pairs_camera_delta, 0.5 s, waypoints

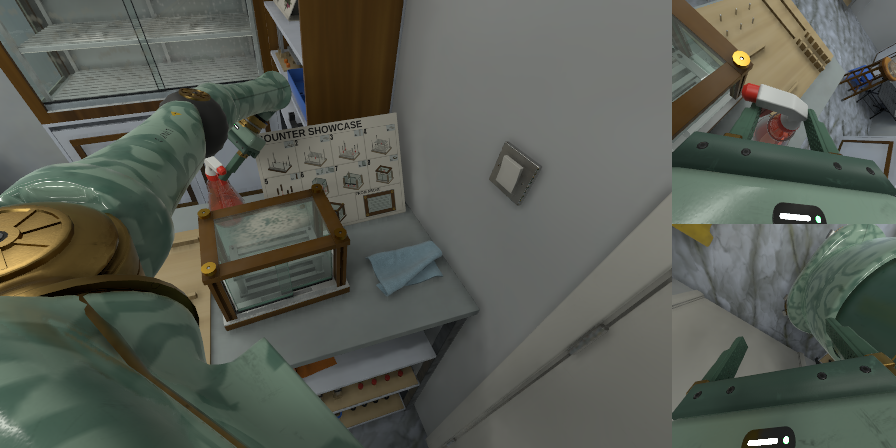R 158 822 419, 1 70 71, -91 -29 30, 110. L -280 -135 710, -65 73 20, -68 -68 27, 58. Base. Camera 1519, 0 -71 -71

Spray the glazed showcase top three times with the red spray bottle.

R: position x=+0 y=+0 z=+0 | L: position x=+1 y=-2 z=-2 rotation rx=+1.8 ry=-3.0 rz=+2.3 grip=-1 | base forward=+0 left=+0 turn_left=+0.0
